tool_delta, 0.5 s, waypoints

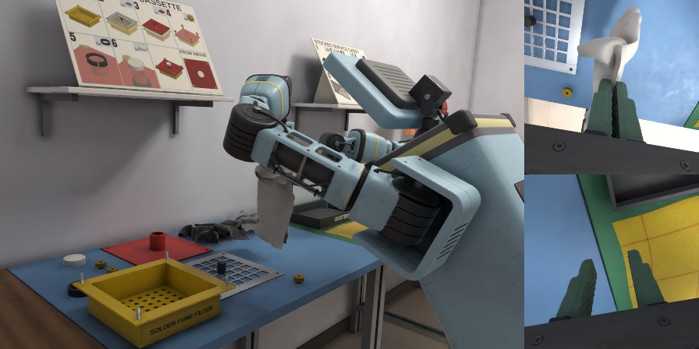R 236 307 1423, 1 100 0, 67 -1 74, 34. L 37 152 1166, 0 100 0, 66 -1 75, 3. Base. Camera 410, 1 15 99, 100 -4 0

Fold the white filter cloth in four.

R500500500 L500480500500500500497 B500500500
